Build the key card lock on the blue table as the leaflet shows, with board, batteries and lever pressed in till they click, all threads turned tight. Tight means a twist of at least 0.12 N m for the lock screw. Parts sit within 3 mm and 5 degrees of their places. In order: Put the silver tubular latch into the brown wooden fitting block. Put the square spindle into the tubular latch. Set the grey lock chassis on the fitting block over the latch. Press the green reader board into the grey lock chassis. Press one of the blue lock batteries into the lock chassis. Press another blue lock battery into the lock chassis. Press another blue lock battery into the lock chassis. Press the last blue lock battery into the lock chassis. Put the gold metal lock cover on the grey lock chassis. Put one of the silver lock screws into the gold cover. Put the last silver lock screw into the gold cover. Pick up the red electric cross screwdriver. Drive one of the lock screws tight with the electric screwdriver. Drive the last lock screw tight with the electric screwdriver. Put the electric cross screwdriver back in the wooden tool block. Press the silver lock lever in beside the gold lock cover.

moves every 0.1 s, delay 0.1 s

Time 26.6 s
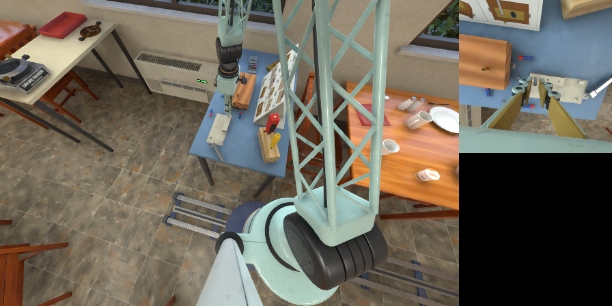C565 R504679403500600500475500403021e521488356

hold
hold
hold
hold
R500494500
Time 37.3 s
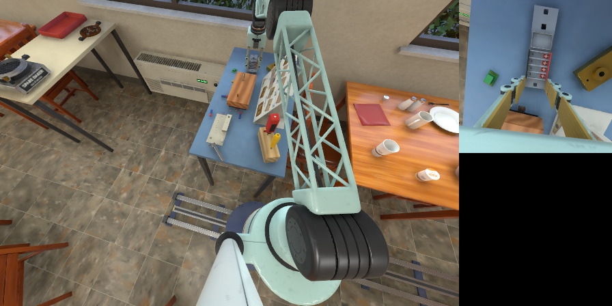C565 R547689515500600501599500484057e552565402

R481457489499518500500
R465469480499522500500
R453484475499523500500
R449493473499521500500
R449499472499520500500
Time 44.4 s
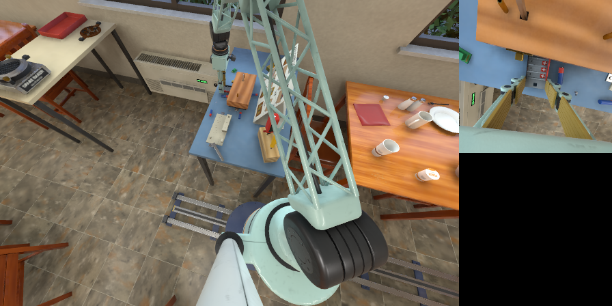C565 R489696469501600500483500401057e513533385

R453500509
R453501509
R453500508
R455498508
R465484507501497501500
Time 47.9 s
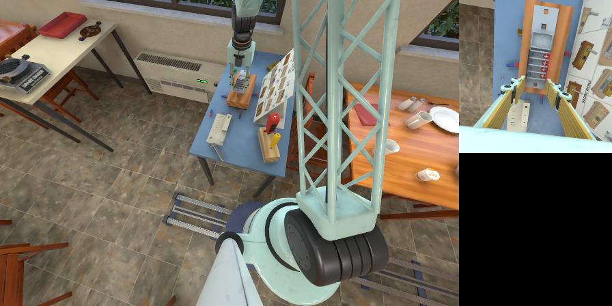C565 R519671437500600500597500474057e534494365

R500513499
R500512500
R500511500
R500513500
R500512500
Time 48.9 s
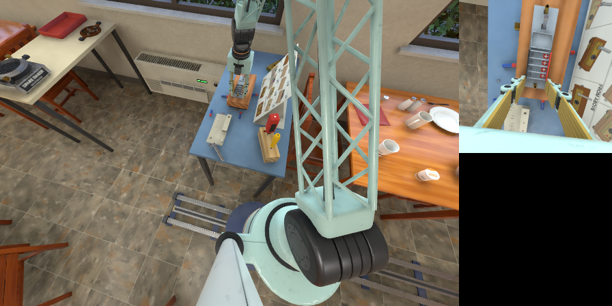C565 R519680437499600500597501474057e533499369

R500502500500500500510
R500502500500500500509
hold
hold
hold
R500499500
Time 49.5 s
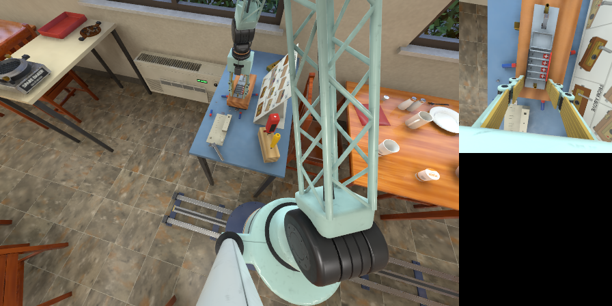C565 R519681437499600500597501474067e533500369

R500493500
R500483500
R500473500
R500468500
R499471511500496500500
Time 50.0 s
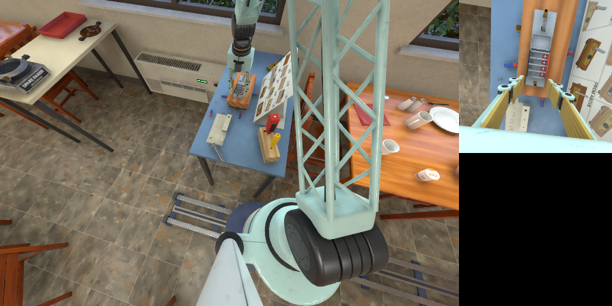C565 R519674437499600500597501474067e534496366

R498477530501487499500
R496487548501480499500
R495495556502477499500
R495500558503476500500
R495502560504475501500
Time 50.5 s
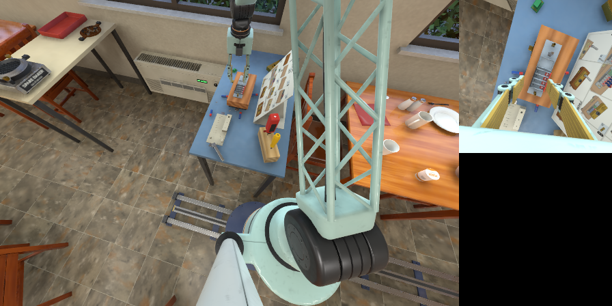C565 R517663453500600502600500499067e534498368

R495502560505475501500
R495502559505475501500
R494502559505475501500
R495502560505475502500
R495502560505475503500
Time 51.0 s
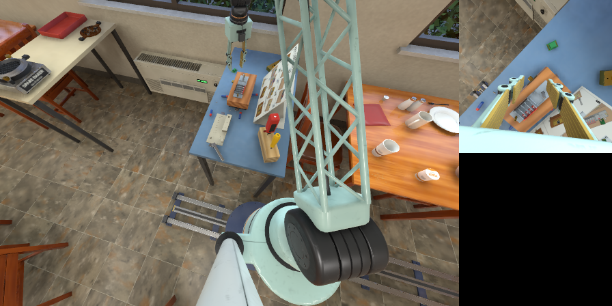C565 R514663483497600504591500542067e535516381

R495502558505476503500
R495505554505478503500
R495511547505481503500
R496517542505483502500
R497527530504487502500
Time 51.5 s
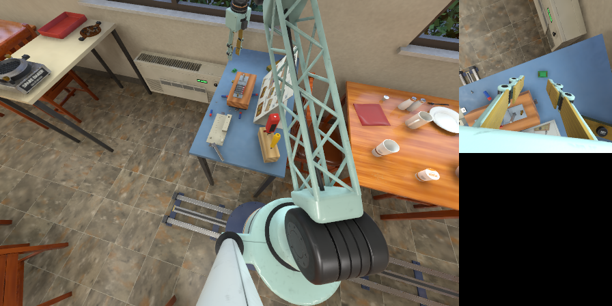C565 R512665511491599505566502575067e536545395

R498541517
R500543507503498501500
R500532503
R500517501
R500510500
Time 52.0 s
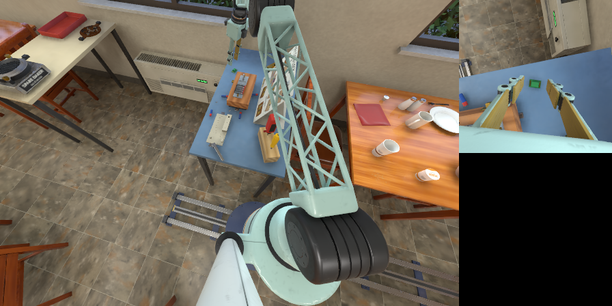C565 R511682519489599507556501583067e537566401

R500507500
hold
hold
hold
hold
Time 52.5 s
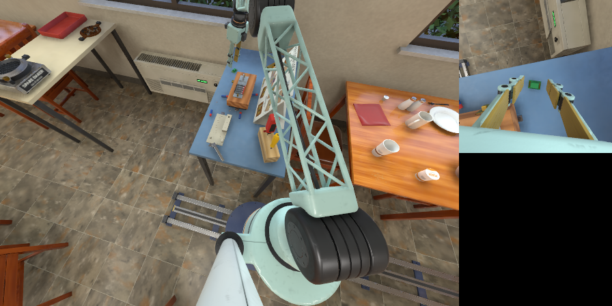C565 R511684519489599508557500583067e537566401

R503509498500500500472
R505519496
R505524497
R502519499
R500514500
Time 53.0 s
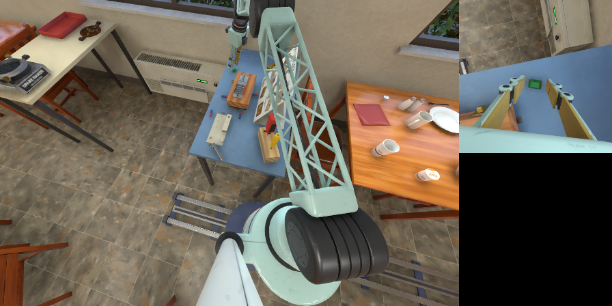C565 R513690518489599508556500583056e538567401

R500510500
R500505500
R500502500
hold
hold
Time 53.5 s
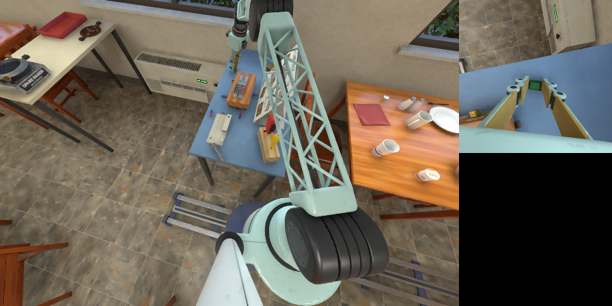C565 R513695518489599508556500583039e538570402

R500500500
hold
R500500500500501500478
R500500500
hold
hold
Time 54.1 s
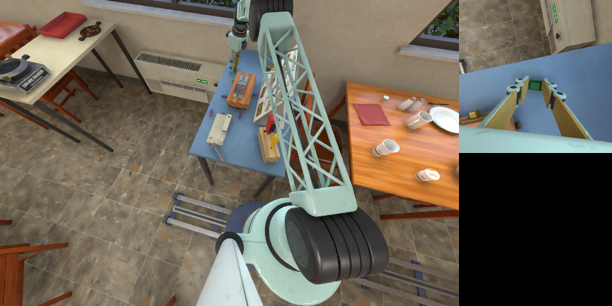C565 R513695518489599508557500582039e538570402

hold
hold
R500498500
R500488500
R500475500500501500500
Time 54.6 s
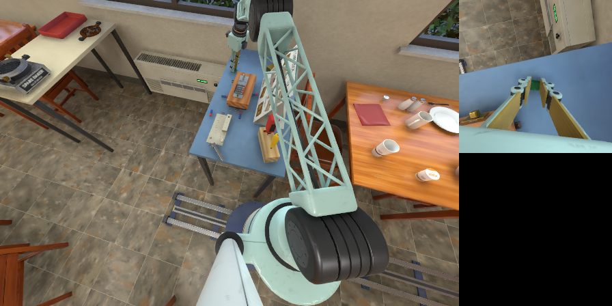C565 R513695518489599508557500582025e538570402

R500460500500503500500
R500452499500506500500
R501447496499509500500
R502447491499512500500
R505458481499516500500
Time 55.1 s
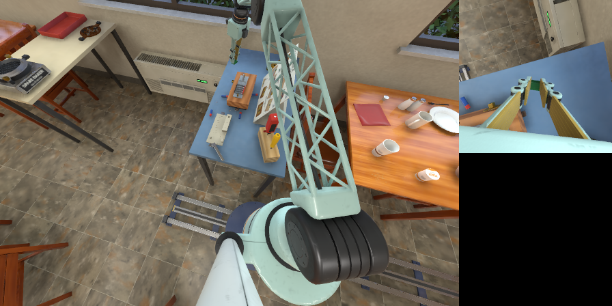C565 R513675518489599510564499577025e538554398

R507470472499520500500
R509481464499524500500
R510490457498527499500
R512496451497528499500
R513499447497530499500
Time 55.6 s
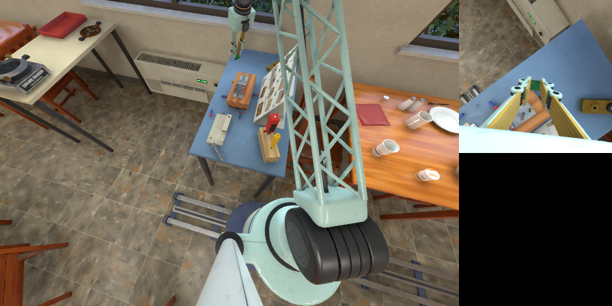C565 R517660500494599515591500542025e538518383

R514500446497531500500
R513501445497531500500
R512507448497530499500
R510517455497526499500
R508525466497520499500
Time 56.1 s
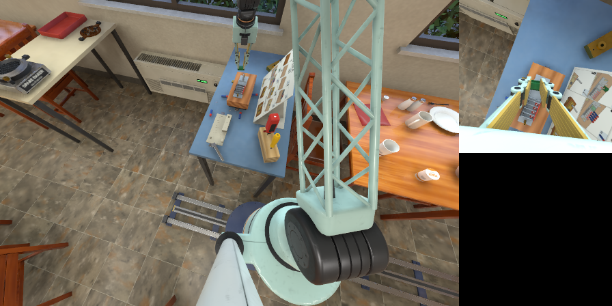C565 R524661475500599516600501493025e539501372

R505525482497511499500
R501518493
R500512499498501500500
R500507500
hold
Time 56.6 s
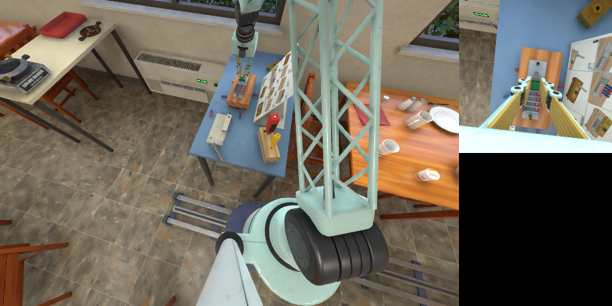C565 R526671465504599513597500474025e537503372

hold
R500500500
hold
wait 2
R500504500
R500508500501500499500
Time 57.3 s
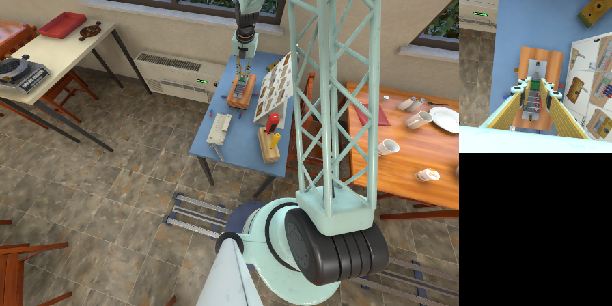C565 R526672465503599513597500474025e537503373

R500510500
R500509499
R500508499
R500507500
R500505500
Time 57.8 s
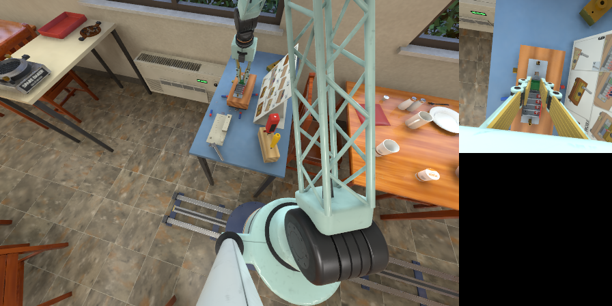C565 R526677465504599514597500474025e536506375

R501504500
R501504500
hold
hold
R500506500
R500509500
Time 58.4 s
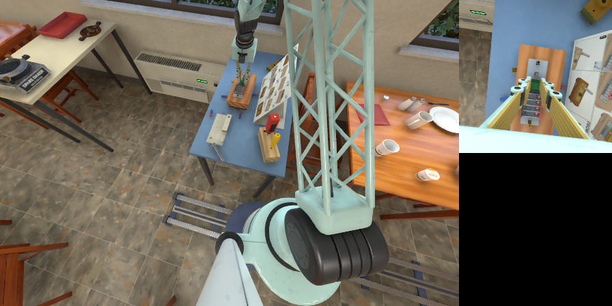C565 R526677465504599514597500474025e537506375

R500512500
R500515500
R500517500
R500519500
R500519500
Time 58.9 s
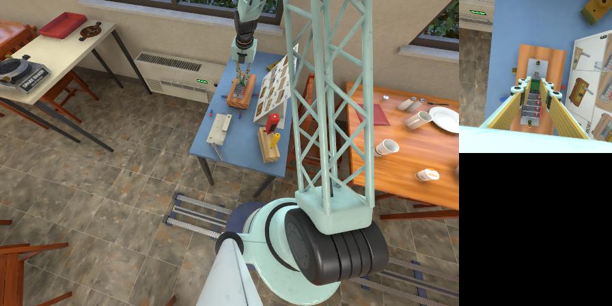C565 R526678466504599514597500474025e536507376

R500520500
hold
hold
R500514500
R500508500
R500503500
